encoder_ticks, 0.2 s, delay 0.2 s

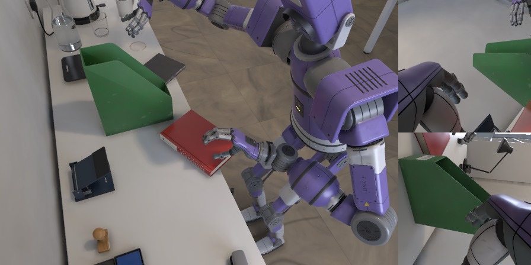R joints 40 65 23 77 114 -88 -122, 487 -488 1140, 84 10 -53, -8 99 6, 96, tips 15 -12 123, 21 106 124, 4 106 125, -12 107 122. L joints 16 46 -55 139 -82 -38 78, 359 27 998, 87 -27 -41, -28 41 -87, 62, tips 15 -8 125, 21 -85 126, 4 -85 126, -12 -86 121. Torso joints 459. Camera 608 569 1784, -23 -60 -77, -94 34 1
2502,2791,2311,2921,3344,1049,656,96,15,-12,123,21,106,124,4,106,125,-12,107,122,2227,2567,1424,3633,1116,1611,2930,62,15,-8,125,21,-85,126,4,-85,126,-12,-86,121,459

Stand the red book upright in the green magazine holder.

2503,2791,2310,2920,3343,1050,656,96,15,-11,123,21,106,124,4,106,125,-13,107,122,2134,2569,1291,3506,637,1388,3299,62,15,-8,125,21,-86,126,4,-85,126,-12,-86,121,460
